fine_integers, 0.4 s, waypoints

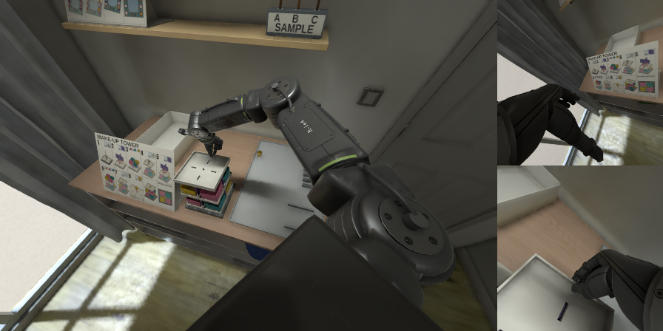R 623 -237 223, -11 20 -97, 54 -81 -23, 0, tips 12 34 104, 20 43 105, 5 44 104, -9 36 47, -18 35 43. L 504 265 465, 0 0 -100, -100 0 0, 81, tips 13 10 103, 18 -89 104, 3 -90 105, -11 -90 102, -24 -88 86. Base. Head -38 49. Camera 116 -47 743, 52 -40 -75, -61 -79 0
62341,-23726,22291,-27864,-8396,735,0,1196,3385,10412,1972,4335,10495,517,4438,10436,-868,3607,4702,-1819,3493,4267,50396,26481,46546,22206,-22199,-15,8060,1265,1033,10331,1775,-8903,10426,334,-8952,10525,-1056,-9012,10209,-2366,-8787,8574,0,0,0,-6616,8537

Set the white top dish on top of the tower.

62369,-23798,22972,-27860,-8396,738,0,2007,7514,7402,1401,2198,9230,308,2284,8856,-900,3554,4667,-1784,3491,4261,50406,26450,46553,22205,-22198,-16,8060,1265,1033,10331,1776,-8903,10426,334,-8952,10525,-1056,-9012,10209,-2366,-8787,8574,5,4,-2,-6602,8533
